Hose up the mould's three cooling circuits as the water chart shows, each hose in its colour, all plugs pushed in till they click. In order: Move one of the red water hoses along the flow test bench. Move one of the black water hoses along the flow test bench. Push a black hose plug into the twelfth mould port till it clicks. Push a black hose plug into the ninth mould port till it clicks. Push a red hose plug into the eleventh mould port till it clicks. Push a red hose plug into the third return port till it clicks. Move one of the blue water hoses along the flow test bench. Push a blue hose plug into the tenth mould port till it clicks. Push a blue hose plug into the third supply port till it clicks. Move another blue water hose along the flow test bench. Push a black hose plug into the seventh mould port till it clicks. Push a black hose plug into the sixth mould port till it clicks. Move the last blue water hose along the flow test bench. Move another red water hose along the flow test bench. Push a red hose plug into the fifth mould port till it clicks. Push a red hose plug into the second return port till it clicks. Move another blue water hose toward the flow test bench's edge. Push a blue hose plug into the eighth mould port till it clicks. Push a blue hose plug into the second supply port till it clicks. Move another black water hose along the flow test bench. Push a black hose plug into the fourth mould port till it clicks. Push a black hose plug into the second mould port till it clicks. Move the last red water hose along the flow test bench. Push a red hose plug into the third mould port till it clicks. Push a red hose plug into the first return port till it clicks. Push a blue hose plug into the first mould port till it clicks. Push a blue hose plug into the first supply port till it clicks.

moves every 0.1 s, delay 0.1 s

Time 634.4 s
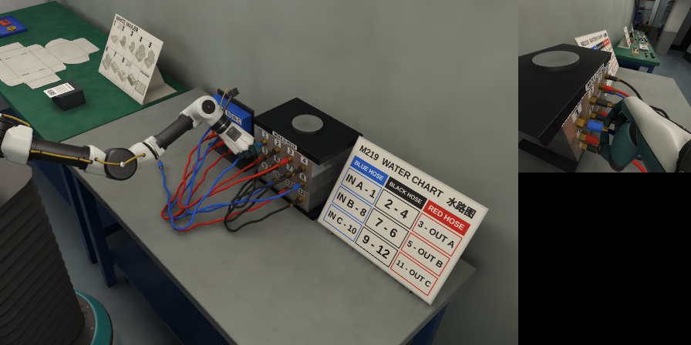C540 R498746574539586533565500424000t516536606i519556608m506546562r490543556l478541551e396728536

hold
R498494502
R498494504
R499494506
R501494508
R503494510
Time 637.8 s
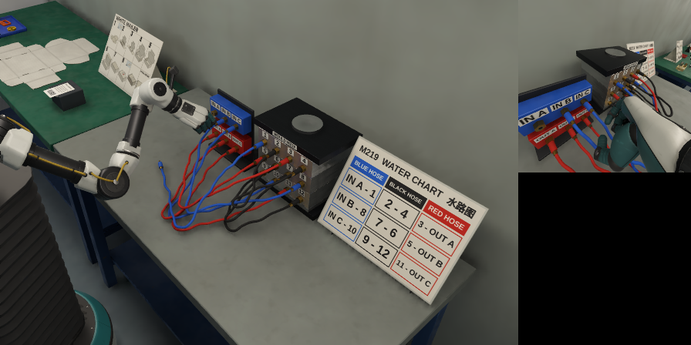C540 R449736599512589543596499473011t517529607i517565608m506544574r490541566l479539559e388742526

R451516509498480501500
R455521507498481501500
R460529503498481501500
R464537500497481501500
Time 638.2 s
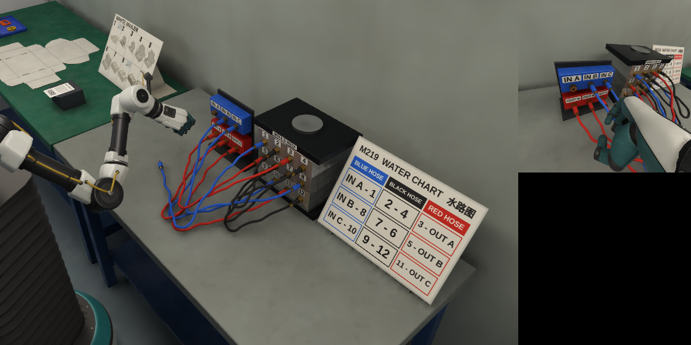C540 R430744602500591541600499501011t517529607i517565608m506544574r490541566l479539559e383748518

R470543495498483500500
R475546494498485500500
R480544493499487500500
R485538495499491500500
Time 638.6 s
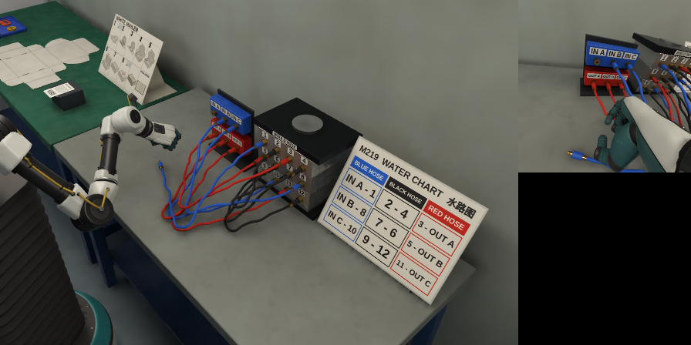C540 R418762600491592537597500524011t517529607i517565608m506544574r490541566l479539559e378752504

R490530497499495500500
R494521499500498500500
R497512500
R498507500
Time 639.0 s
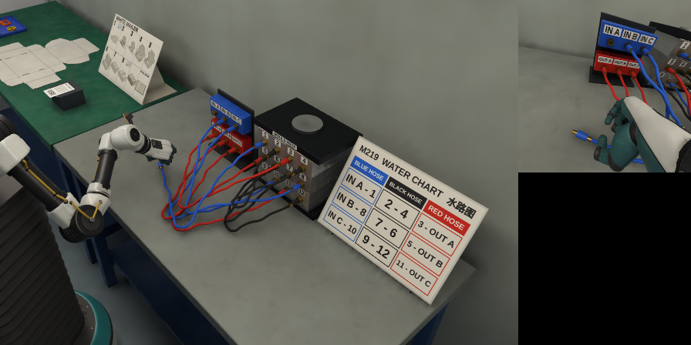C540 R414774599488593536595500531011t517529607i517565608m506544574r490541566l479539559e372755500

hold
R499500500
hold
hold
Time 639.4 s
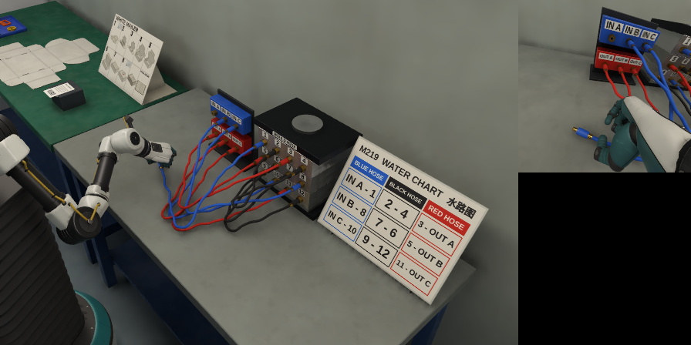C540 R414776599488593536595500531011t517529607i517565608m506544574r490541566l479539559e372756500

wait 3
R499499502
hold
hold
R499498500
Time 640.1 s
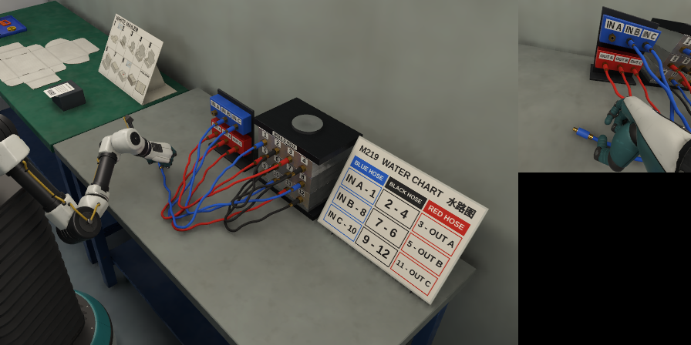C540 R414776599488593536595500531011t517529607i517565608m506544574r490541566l479539559e371756501

hold
R499500501
R497508505
R495516510
R494521512500501500500
